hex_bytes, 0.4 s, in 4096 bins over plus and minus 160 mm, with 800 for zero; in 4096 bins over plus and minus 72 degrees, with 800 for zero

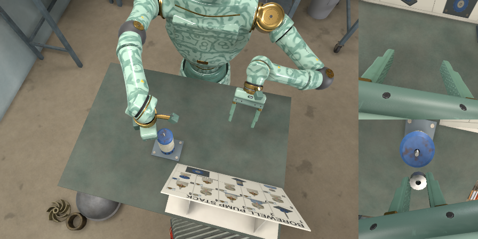R -122 801 302, 0 100 1, 16 1 -99, 26. L 214 892 377, -23 70 -68, -95 0 32, 78. Base. Camera 1821, -3 92 40, 100 3 0

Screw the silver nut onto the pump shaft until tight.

85485B7EC800800800DA280080080080080080049E800800800
